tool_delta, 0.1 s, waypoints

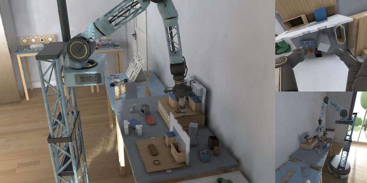R 258 779 1492, 15 99 -2, 12 0 99, 71, tips 0 -48 176, 30 125 157, 0 46 178, -30 125 157. Base. Camera 1046, -1 40 92, 100 3 0

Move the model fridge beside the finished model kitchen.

R460508523502500517499t500500500i500500500m500500500r500501500 B500500500
